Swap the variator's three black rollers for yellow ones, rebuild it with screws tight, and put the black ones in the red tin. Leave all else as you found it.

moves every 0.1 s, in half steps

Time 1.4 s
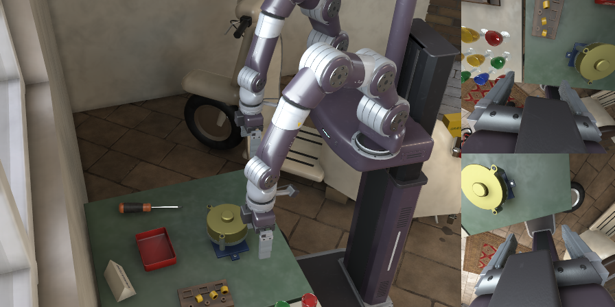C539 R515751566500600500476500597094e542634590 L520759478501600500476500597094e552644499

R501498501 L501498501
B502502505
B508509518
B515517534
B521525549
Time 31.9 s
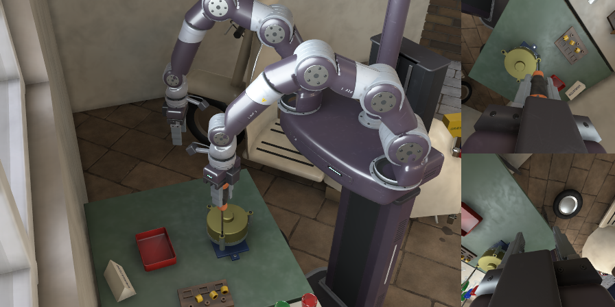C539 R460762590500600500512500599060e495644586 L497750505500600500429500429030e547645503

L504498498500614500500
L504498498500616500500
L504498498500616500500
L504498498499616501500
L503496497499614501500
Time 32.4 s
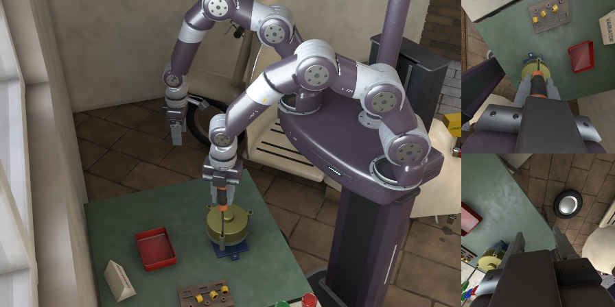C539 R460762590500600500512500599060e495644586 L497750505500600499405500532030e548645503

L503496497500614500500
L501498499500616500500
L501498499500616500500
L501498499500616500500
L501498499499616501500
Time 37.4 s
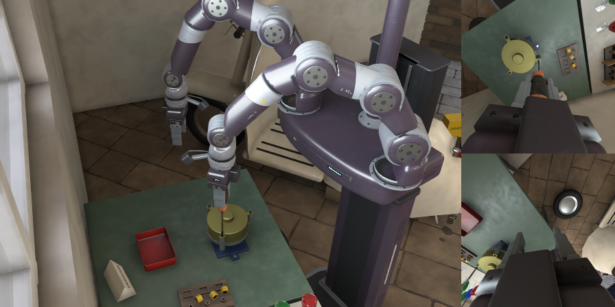C539 R460762590500600500512500599060e495644586 L497750505500600500469500405030e547646503

L504494501500558500500
L506496500499586501500
L504498498499606501500
L504498498500614500500
L504498498500616500500
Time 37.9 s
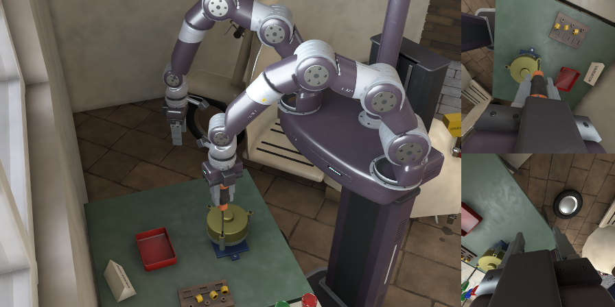C539 R460762590500600500512500599060e495644586 L497750505500600499406500467030e547645503

L504498498501614501500
L504498498501616501500
L503498497500616500500
L503498497499616501500
L503498497499616501500
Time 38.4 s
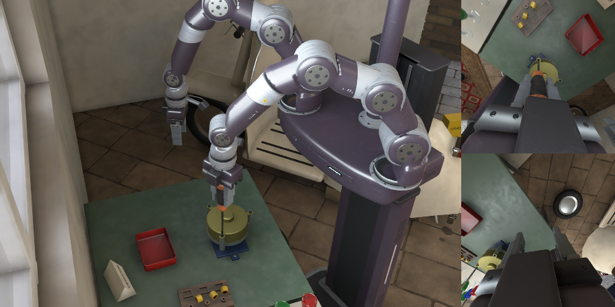C539 R460762590500600500512500599060e495644586 L497750505499600500428500570030e548645503

L504498498499616501500
L504498498500616500500
L503498497500616500500
L501498499499614501500
L500498500499616501500
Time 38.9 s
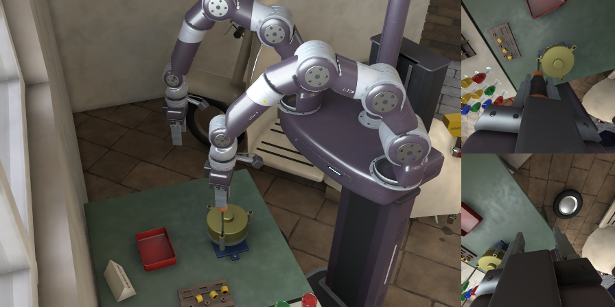C539 R460762590500600500512500599060e495644586 L497750504500600500531500595030e548645503

L500496500499616501500
L501496499499616501500
L501498499499616501500
L501498501500616500500
L501498501500616500500
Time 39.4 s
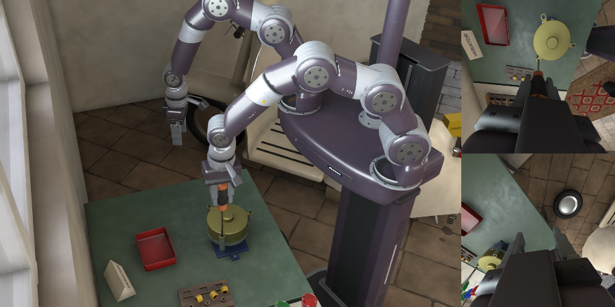C539 R460762590500600500512500599060e495644586 L496750505500600500599499514030e547646503

L503498500499606501500
L503498500499566501500
L503498500500522500500
hold
hold
L504500501
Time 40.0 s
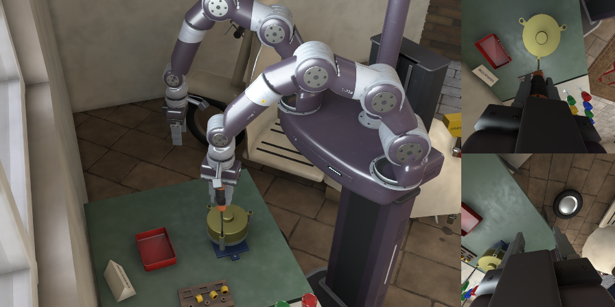C539 R460762590500600500512500599060e495644586 L496750505501600500597500474030e547646503

L504504501
L503506500
L503508500501496501500
L504506498501472501500
L504502498500442500500
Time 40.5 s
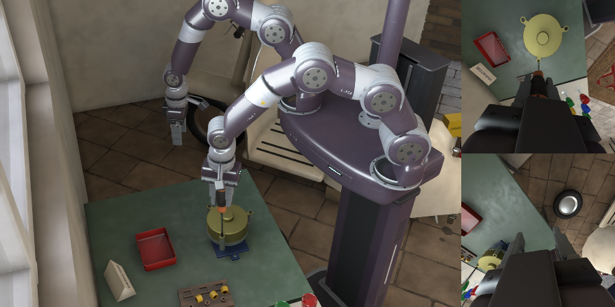C539 R460762590500600500512500599060e495644586 L496751505500600500599500483030e547647503

L504502498501412499500
L503502497501394499500
L504502498501386499500
L506502497500382500500
L506502497500382500500
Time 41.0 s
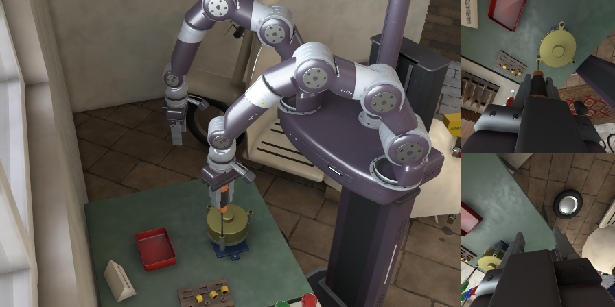C539 R460762590500600500512500599060e495644586 L497751504500600500569500572030e547646503

L506502497501384499500
L504502498501384499500
L506502500499382499500
L506502500499384499500
L507502498500384500500
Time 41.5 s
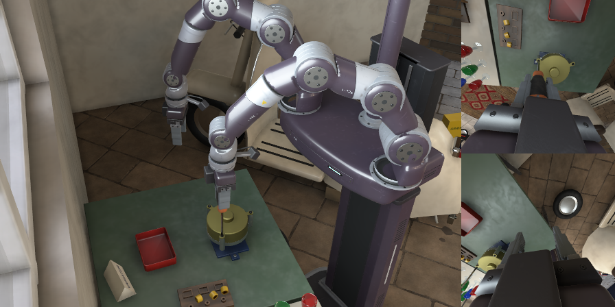C539 R460762591500600500512500599060e495644586 L497751505500600500466500594030e547646503

L507502498501382499500
L506502500501382499500
L506502500500384497500
L506502500500384497500
L504502501500384497500
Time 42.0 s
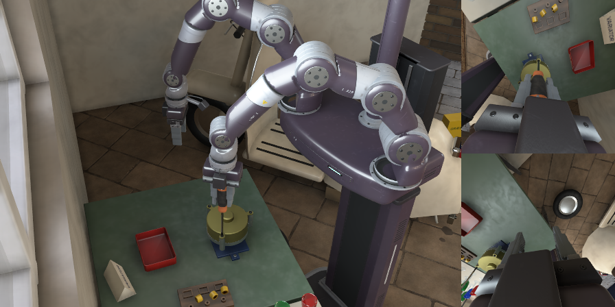C539 R460762590500600500512500599060e495644586 L497751505499600500401499511030e547646503

L506502503500382497500
L506502500501382499500
L506502500501384499500
L504502501501384499500
L504502501501390499500
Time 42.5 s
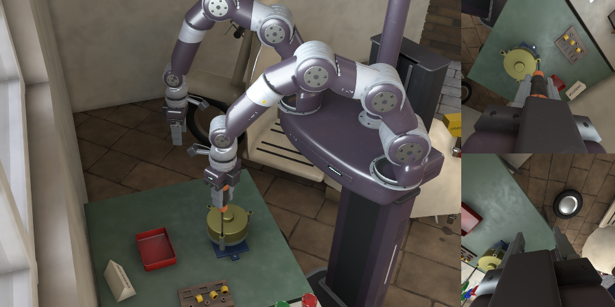C539 R460762590500600500512500599060e495644586 L497751505499600499446499416030e547646503

L503502500501432499500
L503502500501476499500
hold
L506502500
L506500500501500499500
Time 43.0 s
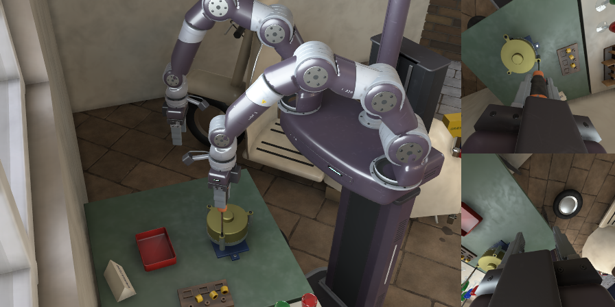C539 R460762590500600500512500599060e495644586 L497751505499600499473499404030e547646503

L506494500
L506486500501504499500
L506486500501528499500
L503492500500558500500
L503498500500586500500
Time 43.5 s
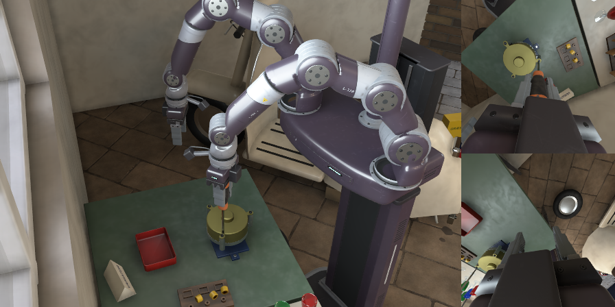C539 R460762590500600500512500599060e495644586 L497749505500600500452500412030e548645503

L504498498500606500500
L503498497499614501500
Re501502499 L503498497499614501500e494494500
L504498498500616500500
L506498497500616500500
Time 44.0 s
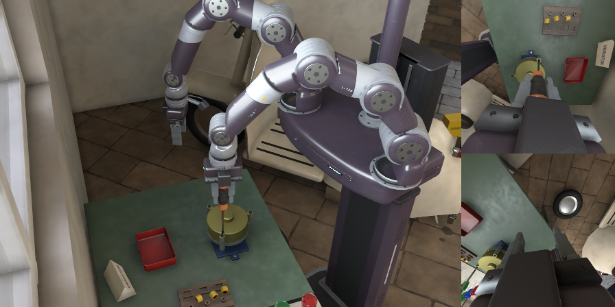C539 R460762590500600500512500599060e496644586 L497749505500600499400500500030e547644503

L504498496500616500500
L503498497500616500500
L501498499500616500500
L501498499499616501500
L501498499500616503500
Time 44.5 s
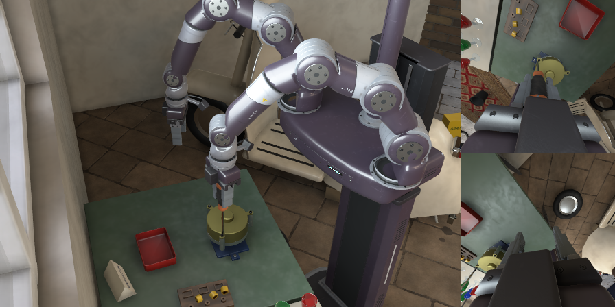C539 R460762590500600500512500599060e496644586 L497749504500600500456500590030e547644503

L501498499500616500500
L501498499500614500500
L500498500499616501500
L500498500499616501500
L501498501499616501500
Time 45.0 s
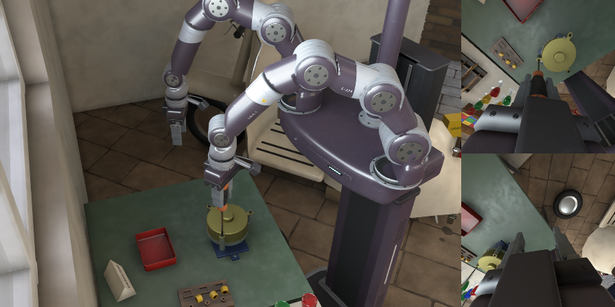C539 R460762590500600500512500599060e496644586 L497750504500600500561500579030e547645503

L501498501500616500500
L501498501500616500500
L503498500500616503500
L503496500500608503500
L503496500500566500500
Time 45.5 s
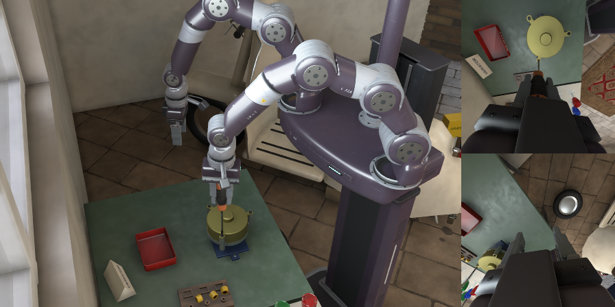C539 R460762590500600500512500599060e496644586 L496749505500600501599500483030e547645503

L504498501500522500500
hold
L503498500
hold
L503502497
L503504497
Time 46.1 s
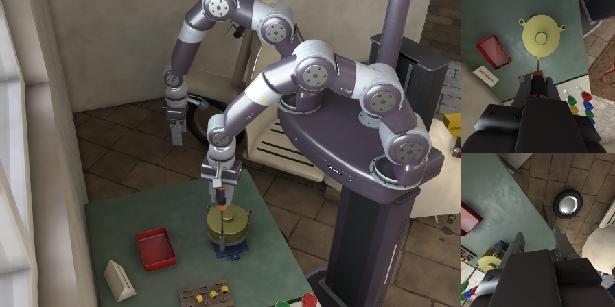C539 R460762590500600500512500599060e496644586 L497750505500600501596500473030e547645503

L501508499
L503508500500494500500
L503504500500470500500
L504502498500442500500
L504502498500414500500
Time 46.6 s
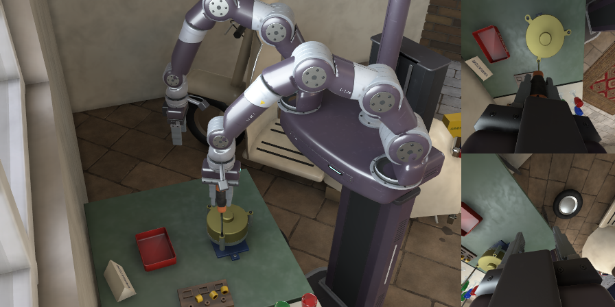C539 R460762590500600500512500599060e496644586 L496751505500600500600500496030e546646503

L504502498500394500500
L506502497500386500500
L506502497501384499500
L506502497501382499500
L506502500500382500500
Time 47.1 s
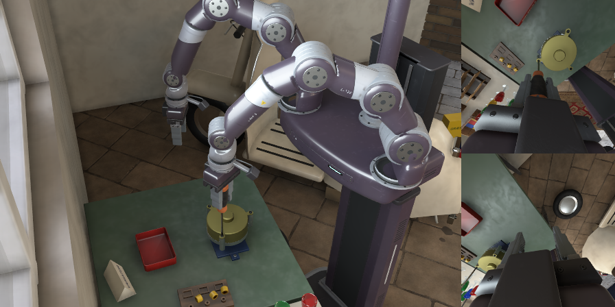C539 R460762590500600500512500599060e495644586 L497751504500600501552500586030e546646502

L506502500499382499500
L506502500501384499500
L506502500501384499500
L506502500501382499500
L507502501501382499500
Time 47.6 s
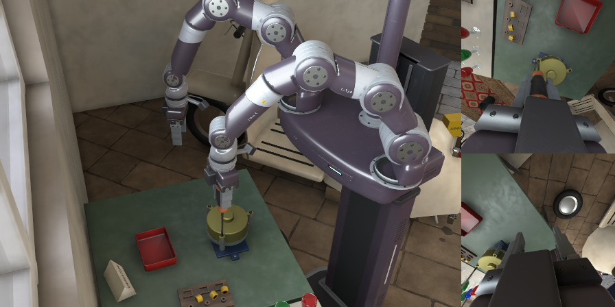C539 R460762590500600500512500599060e496644586 L497751505499600500446500584030e547645503

L506502503501382499500
L504502501501384499500
L504502501501384499500
L504502501501382499500
L504502501501382499500
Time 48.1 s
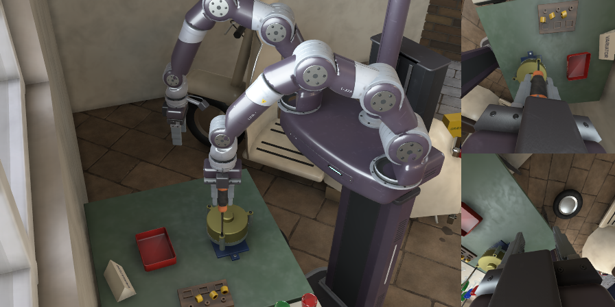C539 R460762590500600500512500599060e496644586 L497751505500600499401499489030e547645503

L503502500501382499500
L503502500501384499500
L503502500501384499500
L503502500501390499500
L503502500500430500500
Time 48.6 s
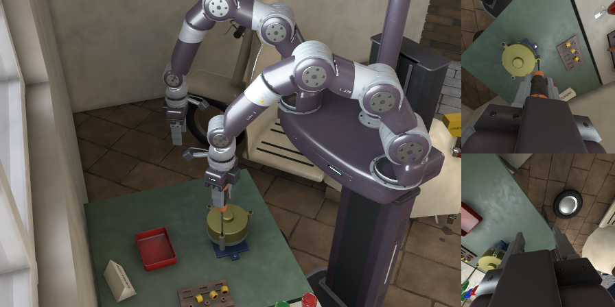C539 R460762590500600500512500599060e496644586 L497751505500600500464500407030e546646503

hold
hold
hold
L504494498
L504488498501504501500
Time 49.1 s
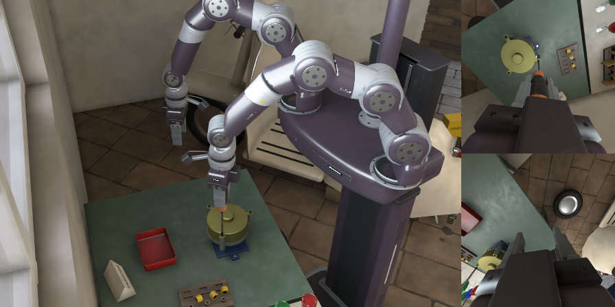C539 R460762590500600500512500599060e496644586 L497750505500600499473499404030e547646503

L504488501500528500500
L506494500500556500500
L504496498500582500500
L504498498500600500500
L503498500500604500500
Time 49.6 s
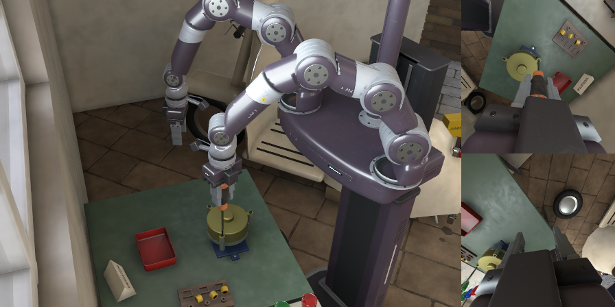C539 R460762590500600500512500599060e496644586 L497749505500600499417500444030e547645503

L504498498500606500500
L504498498500608500500
L504498498500608500500
L504498498501606501500
L504498498501606501500
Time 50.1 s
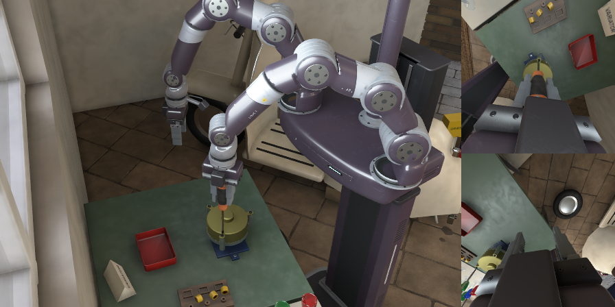C539 R460762590500600500512500599060e496644586 L497750505500600500409500541030e547645503

L503498497499606501500
L503496497499608501500
L501496499500608500500
L501498499500608500500
L501498499499608501500
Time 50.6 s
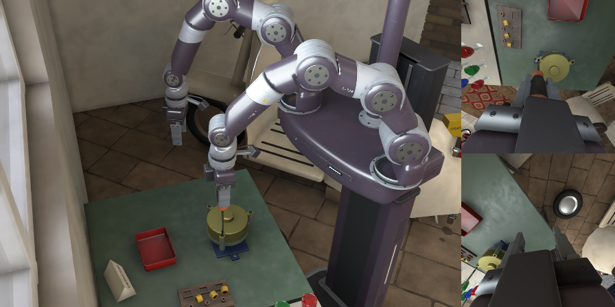C539 R460762590500600500512500599060e496644586 L497749504500600500489500599030e547645503

L503498497499600501500
L504498498500560500500
L503498500500520500500
hold
hold
